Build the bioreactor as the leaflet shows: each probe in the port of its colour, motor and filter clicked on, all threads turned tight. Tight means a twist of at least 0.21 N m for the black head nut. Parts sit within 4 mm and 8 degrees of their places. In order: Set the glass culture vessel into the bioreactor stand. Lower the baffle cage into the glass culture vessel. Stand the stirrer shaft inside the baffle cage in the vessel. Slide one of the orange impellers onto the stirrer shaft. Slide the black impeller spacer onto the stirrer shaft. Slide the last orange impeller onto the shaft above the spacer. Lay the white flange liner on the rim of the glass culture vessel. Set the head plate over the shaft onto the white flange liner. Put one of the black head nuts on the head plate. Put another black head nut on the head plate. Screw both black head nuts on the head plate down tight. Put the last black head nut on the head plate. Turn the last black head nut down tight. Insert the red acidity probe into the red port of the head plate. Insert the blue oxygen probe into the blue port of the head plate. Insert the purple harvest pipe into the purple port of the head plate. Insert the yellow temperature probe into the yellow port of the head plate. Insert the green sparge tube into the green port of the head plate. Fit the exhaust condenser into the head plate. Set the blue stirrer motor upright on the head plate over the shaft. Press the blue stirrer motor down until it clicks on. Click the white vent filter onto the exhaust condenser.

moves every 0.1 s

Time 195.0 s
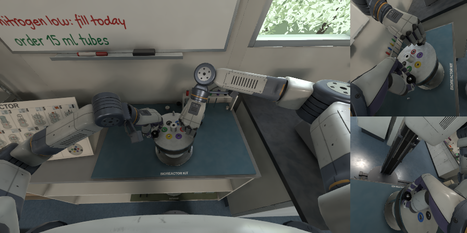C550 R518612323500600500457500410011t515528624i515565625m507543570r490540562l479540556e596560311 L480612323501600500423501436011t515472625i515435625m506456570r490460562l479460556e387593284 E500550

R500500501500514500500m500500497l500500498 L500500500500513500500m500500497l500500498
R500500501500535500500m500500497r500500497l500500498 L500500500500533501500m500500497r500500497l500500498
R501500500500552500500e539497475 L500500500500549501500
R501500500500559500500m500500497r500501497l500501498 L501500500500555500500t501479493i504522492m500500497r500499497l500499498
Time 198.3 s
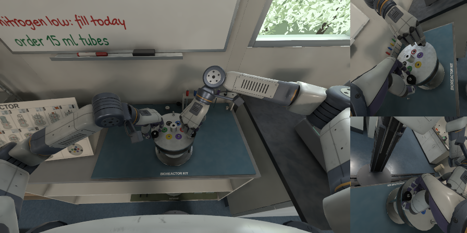C551 R518613323500600500441500419019t515523624i515572626m507543574r491540566l478539559e601562308 L480613323501600501423501436021t515478625i515428626m507456574r490460566l478461560e386592284 E500550

R499500500500478500500 L500500499500500500500
R501500500
Rt500503501i500495500 Lt500495500i500506500
Rt500504501i500494500 Lt500493500i500507500
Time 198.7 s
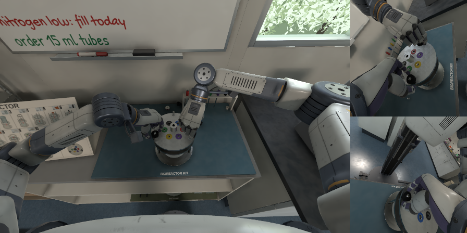C550 R518613323500600500458500409019t515523624i515572626m507543574r491540566l478539559e596561311 L480612323501600501423501436021t515478625i515428626m507456574r490460566l478461560e386592284 E500550

Rt500505500i500493500 Li500507499
Rt500506500i501493500 Li501508499
Rt500503499i501496499 Lt500493498i501509498m500500499r500500499
Rt501511497i502489496m500501499r500501499l501500499 Lt501485495i502516495m500500497r500500497l501500498
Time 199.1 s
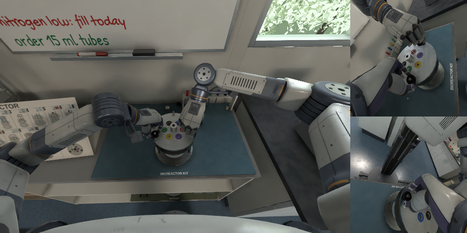C551 R518613323500600500458500409013t515527625i515566626m507543574r491540566l478539559e596561311 L480612323501600501423501436013t515473625i515434626m507456574r490459566l478461559e386592284 E500550

Rt501519494i502481493m500500497r500500497l501500497 Lt502477492i504523492
Rt502522493i503477492 L500500500m500500497r500500497l501500497
Rm500500497r500500497l501500497 Lm500500497r500500497
Rm500500497r500500497l501500498 Lm500500497l501500497
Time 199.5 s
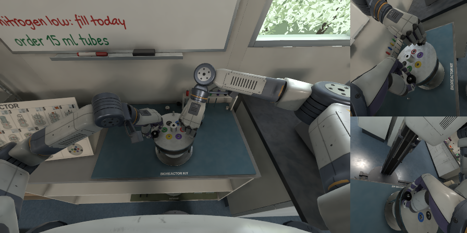C551 R518613323500600500458500409011t515528624i515565625m507543571r491540563l479539556e596561310 L479613323501600501423501436012t516472624i516435626m507456570r490460562l479461557e386592284 E500550

R500500500500502500500m500500497l500500498 L501500500500502500500m500500497r500500497
R500500500500518500500m500500497r499500497l500500498 L501500500500518501500
R500500501500539500500 L500500500500539501500m500500497r500499497l500500498
R500500501500539500500m500500497r500501497l500501498e529498482 L500499500500539500500
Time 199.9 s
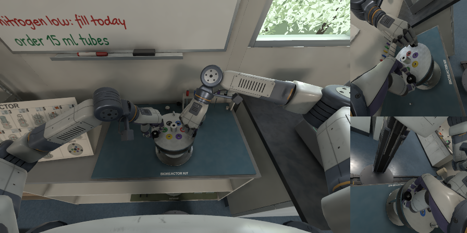C551 R518613323500600500432500426011t515528624i515565625m507544567r490540559l479539554e601562308 L480613323500600501408500462012t518472624i516434626m507456566r490459559l479461554e385590285 E500550

R500499501500523501500 L501499499500523499500t499479493i503523492m500500497r500499497l500499498
Rm500500497r500501498l500501498
R500500501 L500500499t497478493m500499498r499499498l500499499
hold
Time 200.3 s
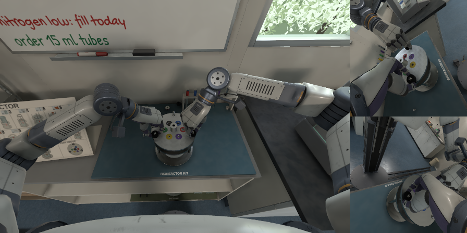C551 R518613323500600500424500435011t514528624i515565625m507544564r490541557l479540552e606561304 L480613323501600501404501472012t519472624i515435626m507456564r490459557l479460552e385589285 E500550

R500500501501507500500t504528490i505472489m500501499r499502499l500501499 L500500499500507500500t497472490i505529488r500498499l500499499
R500500501501527499500t507539481i508462480 L500500499500527501500t500461482i508540479r500499500
R500500501500541500500t507540481i508461479 L500500499500541501500t500460481
R501499500500532501500i506461479 L500499498500533500500t499461481i507541478m500500499l500499500
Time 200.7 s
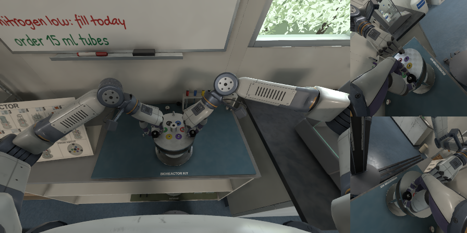C551 R518613323500600500406500465011t513529624i516565625m507545563r490542556l478541551e611561300 L480613323500600501400500506011t520471624i515434626m507455563r490457556l478459551e387588288 E500550

R500499501 L500499498499516500500
hold
hold
R500500501501519499500t510540480e509490493 L500500495500519501500t500464483r500499499
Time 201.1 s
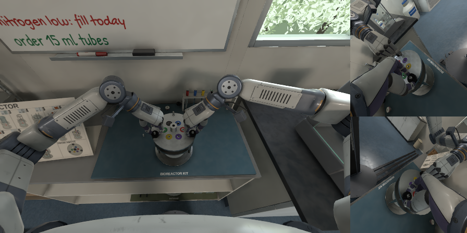C551 R517613323499600500404499471011t512529624i516565625m507545563r490542556l478541551e613560298 L480612324501600500401501513009t517469624i515434626m507455563r490457556l478458551e389588290 E500550

R500500501501537499500 L500500496500537501500
R500499501501539500500 L500500495500540501500
R500499501501522501500 L499500495499524501500
R500499501501508500500
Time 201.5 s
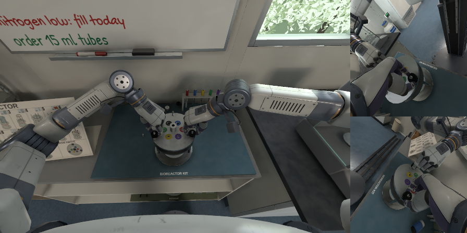C551 R517612322499600500400499509010t511530624i517565625m507545563r490542556l478541551e617556294 L480612324501600501413501550009t519469624i515435626m507455562r490456556l478458551e395588296 E500550

Rt512539481 Lt497464483
hold
R500499502501503499500t514540480
R500500502501515499500
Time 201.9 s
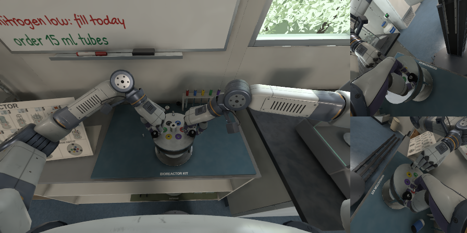C551 R517612322500600500401500512010t512529624i517565625m507545563r490542556l478541551e618556293 L480612324501600501414501550009t519469624i515435626m507455562r490456556l478458551e395588296 E500550

R500499501501527499500
R500499501501524500500
Lt496465483i508541477
hold
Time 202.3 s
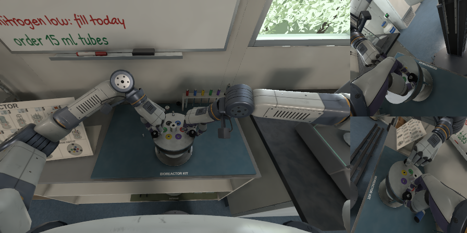C551 R517612322499600500406499535011t512529624i517565625m507545563r490542556l478541551e619556292 L480612324501600501414501550009t519469624i515435626m507455562r490456556l478458551e395588296 E500550

Rt514540480i506461480
hold
R501499501500507499500t515540480 L497500494500497501500
R501500501500517499500 L497500494500487501500t495464483i508541477
R501500501501512499500e499493501 L497500494499484501500t496481494i504523492
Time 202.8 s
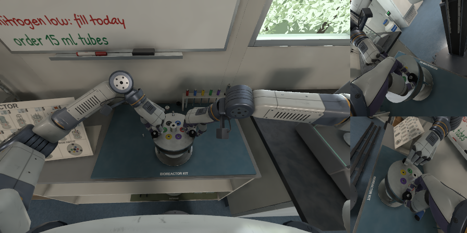C551 R517612322499600499410499543011t512529624i517565625m507545563r490542556l478541551e619556292 L480612324501600501410500544009t517469624i515435625m507455562r490456556l478458551e394588295 E500550

R501500501501490499500 Lt501500500i500501500
R501500501501471499500t513534485i504466484 Lt503502500i500498500
R500499502501474500500t505513496i501487496 Lt504503500i500496500
Rt497499500i501501500 Lt502508500i500494500m500501503r500501502l500501501
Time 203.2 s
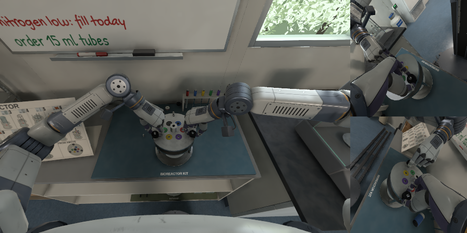C551 R518613323499600500402499522011t518529624i517565625m507545563r490542556l478541551e619554293 L480613323501600500407501536014t517472624i514431626m507455562r490456556l478458551e393588293 E500550

R500500499500497500500t494497500i500503500 Lt500508500i501494499m500501507r500502506l501502505
Rt495496499i501505500 Lt498506500i500497499m500502507r500501504l500501503
Rt498491500i499508500m500499505r500498503l501498502 Lt498502500i500500499m500500506r500503504l501501505
R500500501t501494500i499506500m500498507r500498506l501498505 L500500501i500502500m499500505r500502504l501501504
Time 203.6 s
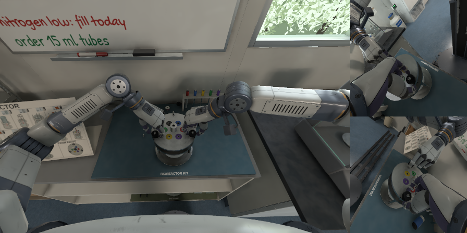C551 R518613323499600500402499519019t512524624i517571626m507544564r490542557l478541551e619554294 L480613323500600500407500536023t516480624i515426625m507457570r490459561l478460555e393588294 E500550

Rt502497500i498501500m499498507r500498506l500499504 Lt499499500r500501505
Rm499500506r500500503l500499503 Ll500501502
Rr500500502l500500502 Lm500500501r500500502l500500501
Rt501501500r500500502 Lr500500501l500500501
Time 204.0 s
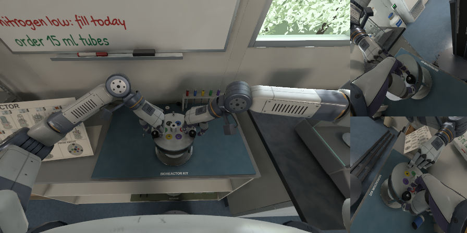C550 R518613323499600500402499519022t514521624i515573626m506543572r490540562l478539556e619554294 L480613323500600500407500536022t515479624i515427625m506457573r490460565l479461559e393588294 E500550

Rm500501502l501500502
Rr500500502 Lm500499501
Rr500500502l501500502
R501495500r500500502 L500493500
R503483501500501499500 L500479500
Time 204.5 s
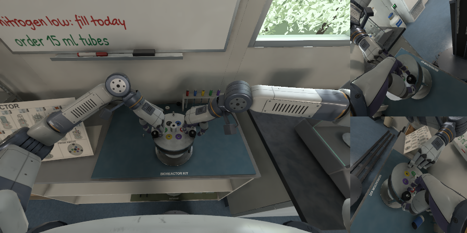C551 R518613323499600500402499519022t515521624i515573626m506544574r490540565l479539559e619554294 L480612323500600500407500536022t515479624i515428625m506456574r490460566l479461560e393588294 E500550

R509471504500504499500l500500501 L501463502500498500500t500512500i500488500
R519463508500508500500 L503454507500495500500t500524500i500477500
R530463512500513500500 L505459514498490499500t500530499i500469498
R538466516500516500500e522486471 L509478524497485499500t500523498i500478498
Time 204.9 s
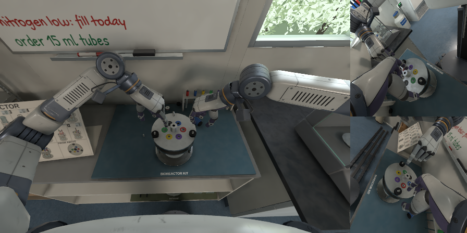C550 R526598327500600501405500531022t515521624i515573626m506544574r490540566l479539560e623549289 L481596326501600499404501528061t515504624i515400625m506456574r490460566l479461560e394582299 E500550

R542470518500517500500e520488470 L511497530496481499500
R543471519500518500500e518489470 L511508534496479499500t500505499
R542472519500518500500 L511511534497479499500
R541471518500517500500 L511512533497479499500
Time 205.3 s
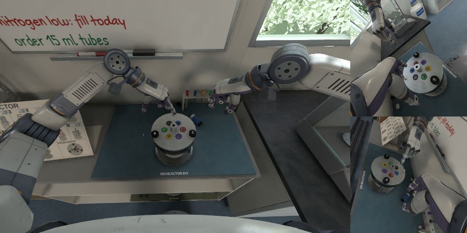C551 R542587334500600501415500553022t515521624i515573626m506544574r490540566l479539560e630545277 L485598339503600494400503501073t515513623i515394624m506456574r490460566l479461560e398582301 E500550

R536479516500515500500 L512512532497479499500
R526495511500511500500 L512512532497479499500
R514507506500506500500 L511513533497478499500
R506508503 L511513534497478499500
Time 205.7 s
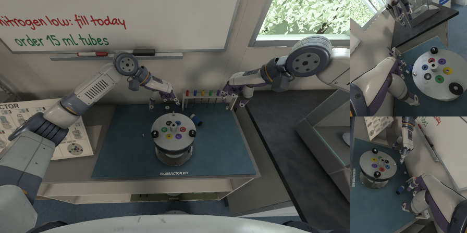C550 R551585337499600501422499563022t515521624i515573626m506544574r490540566l479539560e633545271 L489602350506599491403504476073t515513623i515394624m506456574r490460566l479461560e402583304 E500550

L511512533497479499500
L511511533497479498500
L511511533497479498500
L512512532497479499500
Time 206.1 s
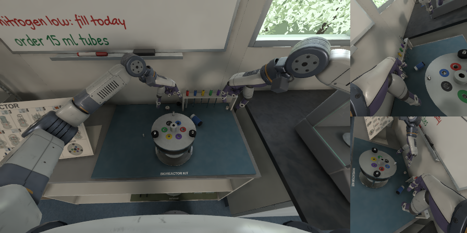C551 R551585338500600501422499563022t515521624i515573626m506544574r490540566l479539560e634545271 L494607362511599488413504450073t515513623i515394624m506456574r490460566l479461560e408584306 E500550

L512513532497479499500
L512512533497479499500
L511512533497479499500
L511511533497479499500
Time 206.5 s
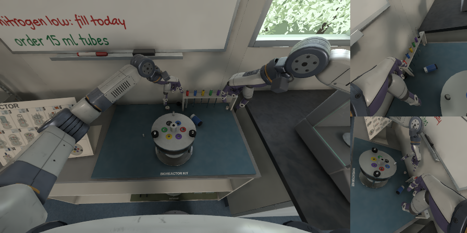C551 R551585338500600501422499563022t515521624i515573626m506544574r490540566l479539560e634545271 L499612376516598487433501426073t515513623i515394624m506456574r490460566l479461560e416585309 E500550

L511512532497479499500
L511512532497479499500
L511513532497479499500
L512515533497478499500
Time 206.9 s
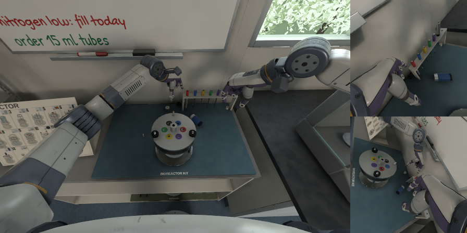C551 R551585338500600501422499563022t515521624i515573626m506544574r490540566l479539560e634545271 L503616387520597487453498412073t515513623i515394624m506456574r490460566l479461560e426584313 E500550

L511519530497480499500
L509526525497484500500e528497505
L506532517499489500500
L503536509500494500500
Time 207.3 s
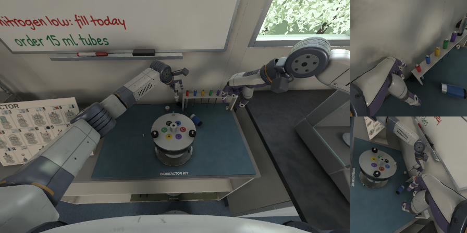C551 R551585338500600501422499563022t515521624i515573626m506544574r490540566l479539560e633545271 L507627397524596489474495404073t515513623i515394624m506456574r490460566l479461560e436584315 E500550

L501538503
L500538501
L500537500
L500536500
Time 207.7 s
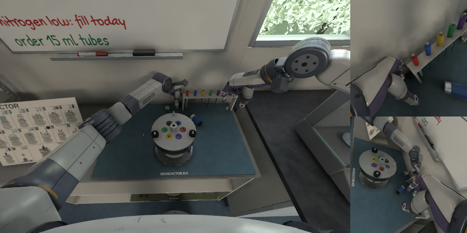C551 R551585338500600501422499563022t515521624i515573626m506544574r490540566l479539560e634545271 L507640398524596489475495403073t515513623i515394624m506456574r490460566l479461560e440589313 E500550

L501529500
L500516500
hold
hold
hold
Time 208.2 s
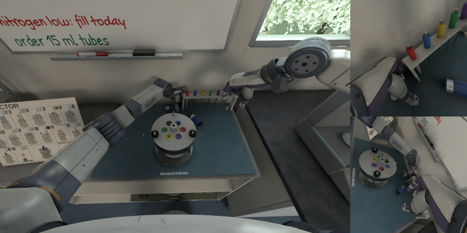C551 R551585338500600501422499563022t515521624i515573626m506544574r490540566l479539560e634545271 L507647398524596489475495403073t515513623i515394624m506456574r490460566l479461560e443592311 E500550

hold
L501507501
L501514503
L502518503499499500500
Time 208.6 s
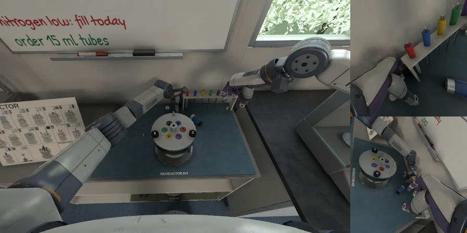C551 R551585338500600501422499563022t515521624i515573626m506544574r490540566l479539560e634545271 L507650399524596489475495403073t515513623i515394624m506456574r490460566l479461560e444592311 E500550

L501517503
L501516501
L499515500
L497510499
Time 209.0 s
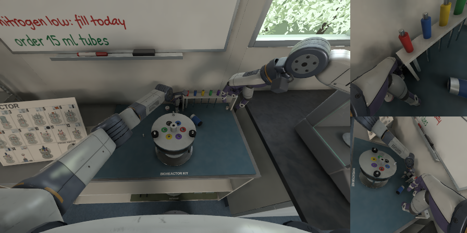C551 R551585338500600501422499563022t515521624i515573626m506544574r490540566l479539560e633545271 L507656399524596488476494403073t515513623i515394624m506456574r490460566l479461560e449592311 E500550

L494505499
L491501499
L491500498
L491500498
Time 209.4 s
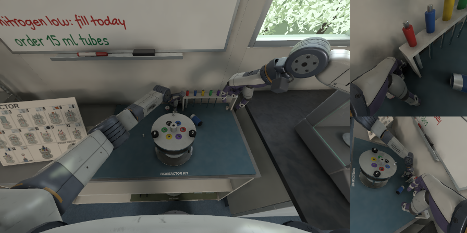C551 R551585338500600501422499563022t515521624i515573626m506544574r490540566l479539560e634545271 L504657398524596489476495403073t515513623i515394624m506456574r490460566l479461560e446594310 E500550

L492500497
L492500497
L492500497
L494500498
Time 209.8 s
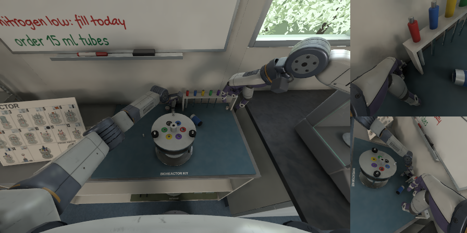C551 R551585338500600501422499563022t515521624i515573626m506544574r490540566l479539560e634545271 L501657397524596489476495403073t515513623i515394624m506456574r490460566l479461560e442595309 E500550

hold
hold
hold
L497500502501501504500
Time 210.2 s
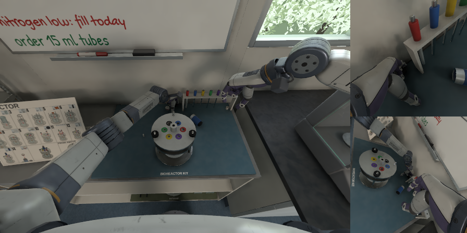C551 R551585338500600501422499563022t515521624i515573626m506544574r490540566l479539560e633545271 L501657397524596489476494403073t515513623i515394624m506456574r490460566l479461560e441596309 E500550

L493500503502501508500
L491499503503501511500e498492504
L491499501503500511500
L491499499503500511500
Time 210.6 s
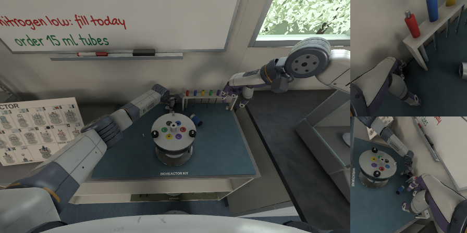C551 R551585338500600501422499563022t515521624i515573626m506544574r490540566l479539560e633545271 L498657398512599492476495403073t515513623i515394624m506456574r490460566l479461560e441593310 E500550

L492500495502500509500
L495500491502501507500
L498500488501501505500
L499500488501500504500
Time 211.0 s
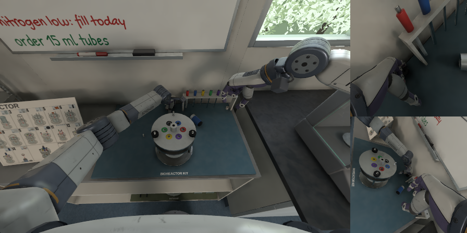C551 R551585338500600501422499563022t515521624i515573626m506544574r490540566l479539560e634545271 L495657395501600494476495403073t515513623i515394624m506456574r490460566l479461560e437594310 E500550

L500500489501500503500
L500500493
L500501496
hold
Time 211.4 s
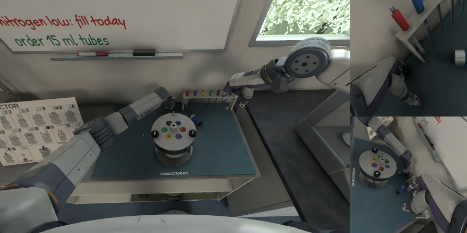C551 R551585338500600501422499563022t515521624i515573626m506544574r490540566l479539560e634545271 L495657392499600495476495403073t515513623i515394624m506456574r490460566l479461560e435595309 E500550

hold
hold
L500494500
L500488500t500497501i500503501
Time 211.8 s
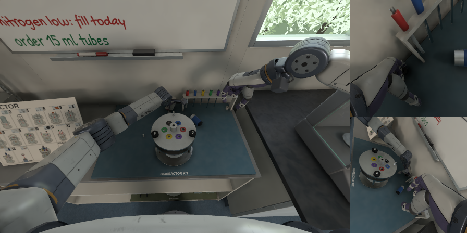C551 R551585338500600501422499563022t515521624i515573626m506544574r490540566l479539560e633545271 L495656392499600495476495403072t515513623i515394624m506456574r490460566l479461560e435595309 E500550

L500484501
L500485500t500494501i500504501
L500488501t500496501i500504501
L500490502t500494501i500506501
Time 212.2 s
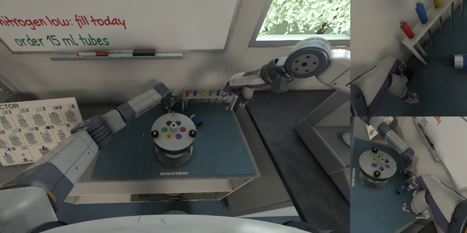C551 R551585338500600501422499563022t515521624i515573626m506544574r490540566l479539560e634545271 L495650393499600495476495403064t515507624i515400625m506456574r490460566l479461560e433593310 E500550

L500492503t500489502i500512502m500500499r500500499l500500499
L500493504t500495500i500505500m500501500r500500501l501500500
L500496505t500497501i500503501r499500500
L500498506501500500500t500486501i500514501m500500498r500500498l500500498
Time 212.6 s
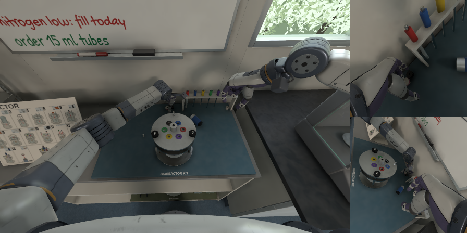C551 R551585338500600501422499563022t515521624i515573626m506544574r490540566l479539560e634545271 L495648394499600495476495403053t515500625i515407626m506457574r490460566l479461559e434592310 E500550

L500499507t500498499i500502499m500499500r500499500l500500501
L499500508502500500500t500496498i500503498r500500501l500500501
L500500508t500499499i500500499m500500501r500500501l500500501
L499500508t500499500i500501500
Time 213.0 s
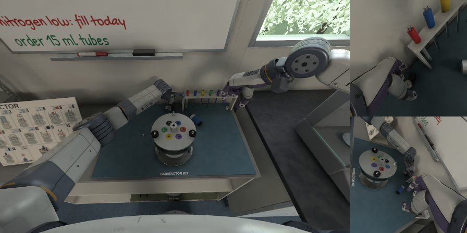C551 R551585338500600501422499563022t515521624i515573626m506544574r490540566l479539560e634545271 L495648397499600497476497403043t515493625i515414626m506456574r490460566l478461560e436591311 E500550

L500499508501500499500t500493500i500507500
L499500508502500499500t500482498i501518498m500500497r500500497l501500498
L500501507t500497500i500503500m500500501r500500501l501500500
L500501507t500497500i500504500m500500501r500500501
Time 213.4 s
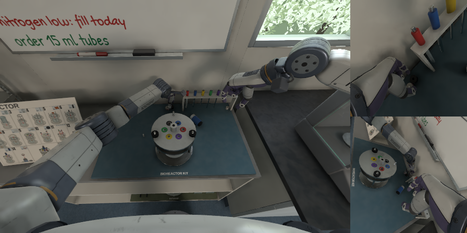C551 R551585338500600501422499563022t515521624i515573626m506544574r490540566l479539560e634545271 L494648400500600499476499403028t515483624i515424625m506456573r490460565l479461559e437591312 E500550

L500500506501500500500t500503500i500496500l500500501
L500500505t500497500i500502500
L499500504t500492499i500510499m500500499r500500499l500500499
Lt500499500i500501500m500501500r499500500l501500500
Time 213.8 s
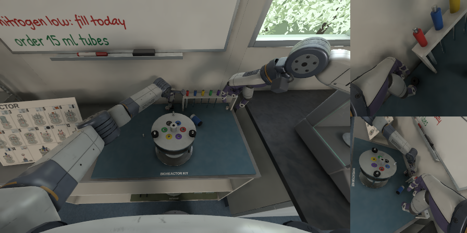C551 R551585338500600501422499563022t515521624i515573626m506544574r490540566l479539560e633545271 L494648402500600499476500403022t515480624i515428625m506456574r490460566l479461559e439590312 E500550

L500500501t499500500m500500501r500500501l500500501
Lt500502500m500500501r500500501l500500501
Lt500501500
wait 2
L499503501501494500500
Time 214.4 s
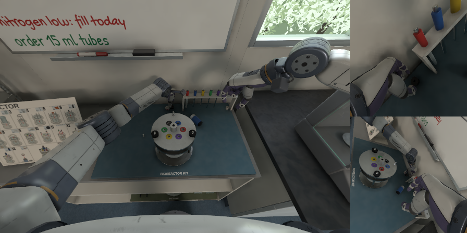C551 R551585338500600501422499563022t515521624i515573626m506544574r490540566l479539560e634545271 L494648402500600500476500403026t515482624i515424625m506457575r490460567l479461560e440590312 E500550

L499507501501488500500
L500512501500485500500
L501515501500486500500
L500518501500491501500
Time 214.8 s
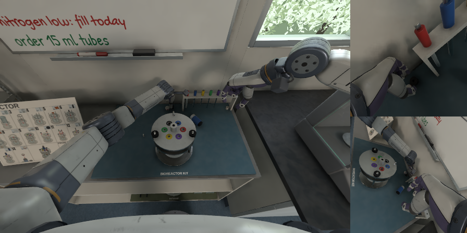C551 R551585338500600501422499563022t515521624i515573626m506544574r490540566l479539560e634545271 L494651403501600500490500401026t515482624i515424625m506457575r490460567l479461560e443591312 E500550

L500518500500496501500
L499512501
L500505500
hold
